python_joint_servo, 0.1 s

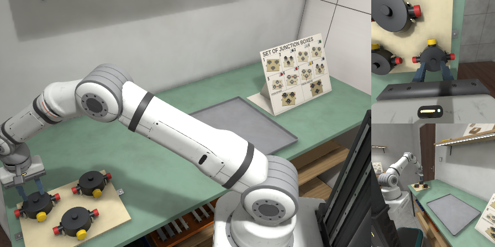R joints 8 57 69 -1 53 43, 731 -100 85, 0 -1 -100, 78 62 0, 37. Torso joints 545. Base. Camera 189 457 824, 9 -79 -60, -99 -12 0
arm.servo_j([0.145, 1.000, 1.211, -0.012, 0.924, 0.759])
arm.gripper.move(0.037)
torso.move(0.545)
base.move(0.000, 0.000, 0.000)

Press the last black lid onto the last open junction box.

arm.servo_j([0.142, 0.909, 1.258, -0.011, 0.968, 0.761])
arm.gripper.move(0.073)
